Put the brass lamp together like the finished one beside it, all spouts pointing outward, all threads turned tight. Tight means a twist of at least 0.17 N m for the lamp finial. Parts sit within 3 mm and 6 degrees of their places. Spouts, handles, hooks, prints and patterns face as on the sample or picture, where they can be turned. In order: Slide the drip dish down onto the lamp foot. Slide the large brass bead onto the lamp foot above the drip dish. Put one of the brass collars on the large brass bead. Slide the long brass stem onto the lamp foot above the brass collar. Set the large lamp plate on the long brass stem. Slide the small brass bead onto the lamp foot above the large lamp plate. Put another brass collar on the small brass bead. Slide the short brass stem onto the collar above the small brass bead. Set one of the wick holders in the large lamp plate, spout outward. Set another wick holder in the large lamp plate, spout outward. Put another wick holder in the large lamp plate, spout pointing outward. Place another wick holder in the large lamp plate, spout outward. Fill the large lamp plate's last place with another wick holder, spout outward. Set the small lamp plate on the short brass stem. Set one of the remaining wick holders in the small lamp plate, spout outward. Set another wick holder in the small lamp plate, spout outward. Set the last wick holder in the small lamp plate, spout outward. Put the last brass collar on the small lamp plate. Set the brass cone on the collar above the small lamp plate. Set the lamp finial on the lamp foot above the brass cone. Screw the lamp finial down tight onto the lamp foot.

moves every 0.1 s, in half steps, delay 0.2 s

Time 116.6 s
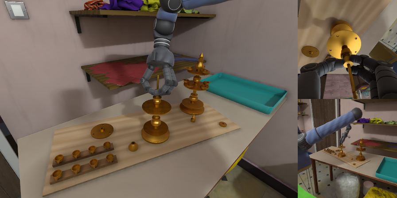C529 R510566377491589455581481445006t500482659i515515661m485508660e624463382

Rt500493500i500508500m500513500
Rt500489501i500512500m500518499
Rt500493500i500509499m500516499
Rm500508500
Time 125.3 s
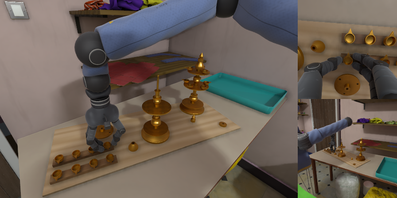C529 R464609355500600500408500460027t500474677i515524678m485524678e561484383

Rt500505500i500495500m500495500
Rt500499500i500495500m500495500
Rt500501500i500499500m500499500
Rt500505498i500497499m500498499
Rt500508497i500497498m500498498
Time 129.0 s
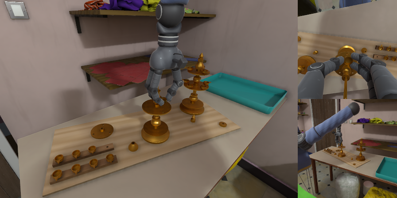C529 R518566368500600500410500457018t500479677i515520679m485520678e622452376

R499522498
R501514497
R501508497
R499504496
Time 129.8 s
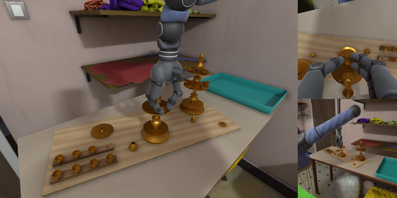C529 R518574368501600500409500458018t500479677i515520679m485520678e621456379

R499500498
R499504498
hold
hold
hold
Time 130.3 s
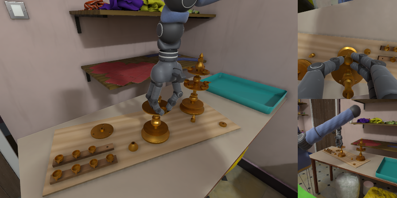C529 R518575368500600500409500458018t500479677i515520679m485520678e621457379

Rt500503499i500497499m500498499
Rt500501500i500499500m500499500
Rt500498500i500502500m500502500
Rt500497500i500503500m500503500
Rt500496500i500504500m500504500
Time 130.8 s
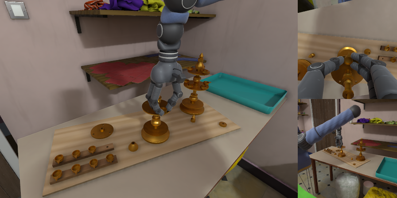C529 R518575368500600500409500458019t500479677i515520679m485521678e621457379

Rt500495500i500505500m500504500
Rt500497500i500503500m500502500
Ri500501499
Rt500500499
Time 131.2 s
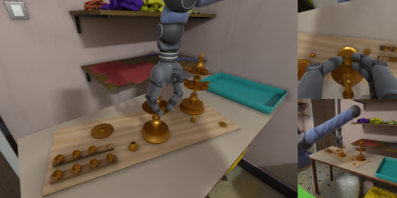C529 R518575368500600500409500458028t500474677i515525679m485525678e621457379

hold
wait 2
R499482496
R496468495
R485460488e495478487
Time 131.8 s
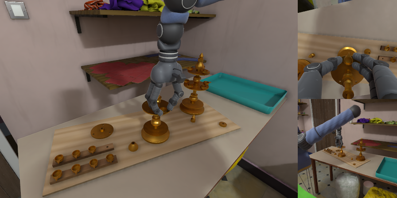C529 R518574368500600500409500458029t500474676i515525678m485525678e621456379

R468464482
R440486468
R419514457
R411536453500502500500e403514507
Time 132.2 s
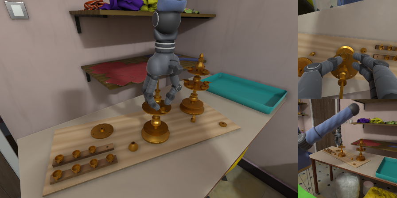C529 R511567364500600500409500458029t500473676i515525678m485525678e614452377

R416548456e405520506
R423556455501502502500e407530508
R426562454501504502500e412538508
R429560449e410540504
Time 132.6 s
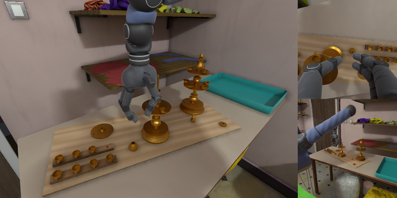C529 R492578355501600500409501459029t500473676i515525678m485525678e591456378

R428556447e411538500
R433554448501502502500e416538496
R438552452e424540495
R458552464e445540500
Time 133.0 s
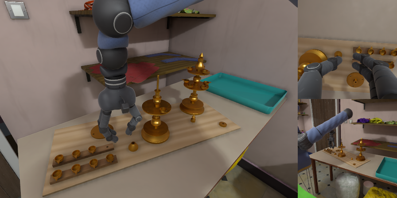C529 R476591345501600500408501461029t500473676i515525678m485525678e570463377

R476546481e468536505
R493528492e487524507
R499508496e499508504
hold
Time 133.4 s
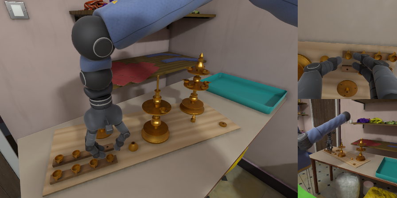C529 R470601341501600500408501461029t500473676i515525678m485525678e561469377

hold
R499518496
R499536496
R501538497
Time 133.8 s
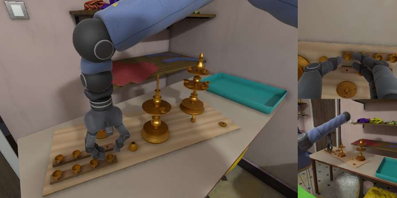C529 R470602340500600500408500461029t500473676i515525678m485525678e560470377

R501524497
R501510497
hold
hold
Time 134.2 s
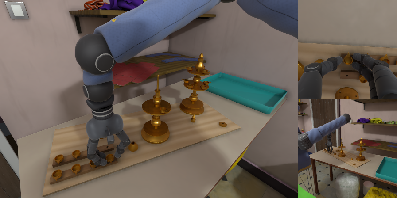C529 R470609340500600500408500461029t500473676i515525678m485525678e559475378

Rt500504500i500495500m500495500
hold
Rt500504500m500494500
Rt500504500i500495500m500494500
Rt500501500i500495500m500494500
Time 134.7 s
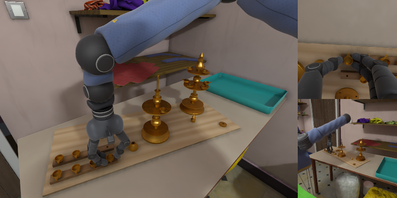C529 R470609340500600500408500461022t500477676i515521678m485521678e559475378

Rt500499500i500499500m500500499
Rt500503499i500499499m500497499
Rt500507498i500498499m500496498
R499494496i500497499
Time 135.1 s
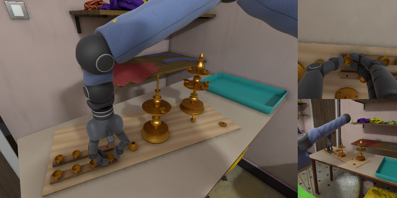C529 R470609340500600500408500461020t500476677i515519678m485519678e559475378

R499482496
R499472498i500496498m500495498
R499468498e509482497
R499476498i500496499e505486496
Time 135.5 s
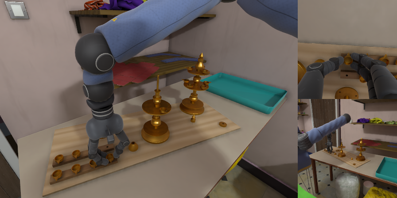C529 R470607340500600500408500461018t500478676i515519678m485519678e560473378

R499488498500500500500e504494499
hold
hold
hold
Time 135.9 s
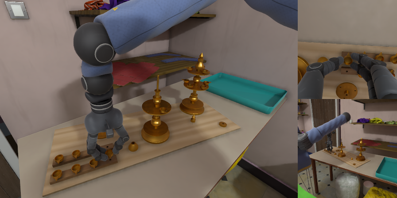C529 R470603340500600500408500461018t500478676i515519678m485519678e561471377

R505472502500506500500
R512448511500514500500
R529434528500530500500
R543430542500544500500e570472511
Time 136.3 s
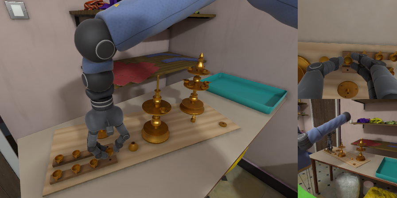C529 R471598342500600500406500466018t500478676i515519678m485519678e564468377

R550428550500556500500e578472510
R549426553499562498500e577476509
R548428551499566498500e575482507
R548426551501566497500e573476502
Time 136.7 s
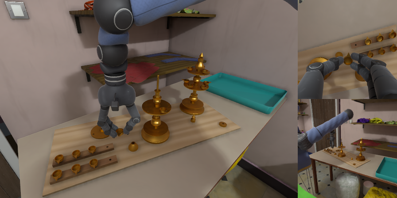C529 R482583352500600499400500505018t500478676i515519678m485519678e581462379

R550426550501564497500e569452484
R547424549500562500500e569448480
R543424544500552500500e563466486
R539434539501540497500e549466483
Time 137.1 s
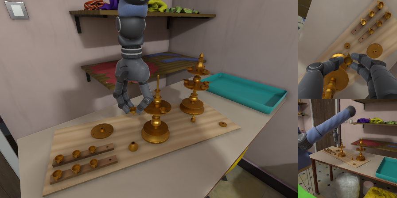C529 R493567364499600499415500552018t500478676i515519678m485519678e598453377

R530464532501524497500e532462478
R523490522e521478488
R512500511e512498498
R503500503500500500500e503504501
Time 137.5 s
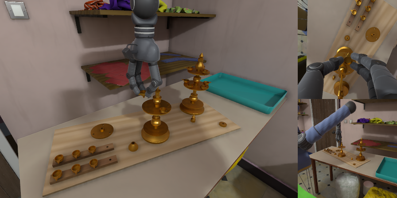C529 R500558371500600499427500568018t500478676i515519678m485519678e607446373

R499498498
hold
R501498496502500499500
hold
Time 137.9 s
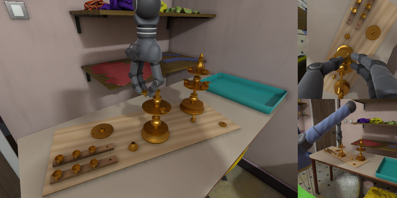C529 R501559372500600499427500568018t500478676i515519678m485519678e607446373

R504508492
R512528485500502500500
R514544485
R509546488500502500500
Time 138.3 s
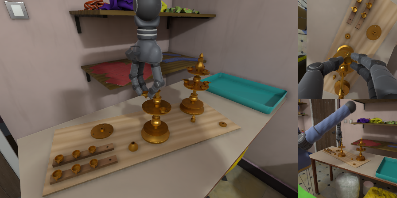C529 R502562371500600500427500569018t500478676i515519678m485519678e608447374

R504538492
R501528496e497516510
R499518496m500496499e498510507
R501510496e500510506
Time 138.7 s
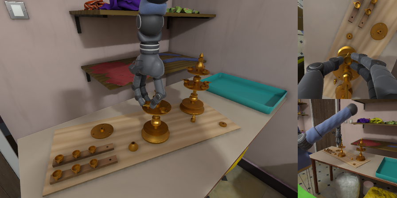C529 R503571370500600500428500569018t500478676i515519678m485519678e607452377

R501506496e502510506
R499506498e500508506
hold
hold
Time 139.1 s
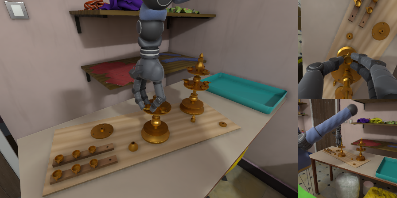C529 R503574369500600500428500569018t500478676i515519678m485519678e606453378

R499498496
hold
hold
R499500498
R499504498
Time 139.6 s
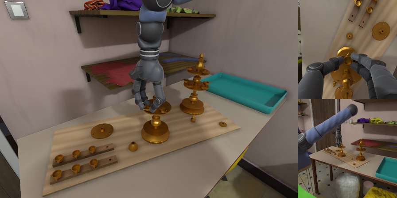C529 R503574369500600500428500569018t500478676i515519678m485519678e606453378

hold
hold
hold
Rt500503499i500498499m500498499
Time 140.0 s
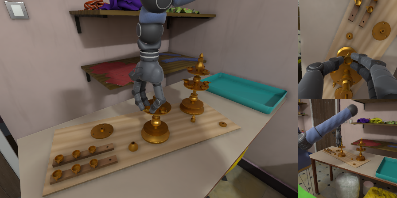C529 R503575370500600500428500569018t500478676i515519678m485519678e606454378

Rt500499500i500499500m500499500
Rt500498500i500502500m500502500
Rt500497500i500503500m500503500
Rt500497500i500504500m500504500
Ri500504500m500504500
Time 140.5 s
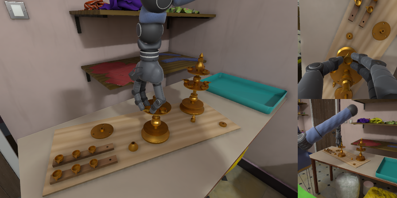C529 R503575370500600500428500569022t500476677i515521678m485521678e606454378

Ri500503500m500503500
hold
hold
hold
R499484498
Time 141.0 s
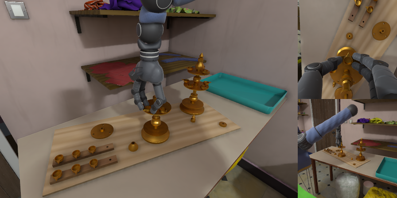C529 R503575370500600500428500569028t500474677i515525678m485525678e606454378

R497468497
R485462486500494500500
R468470475500486500500e472482487
R443498465500468500500e440490487
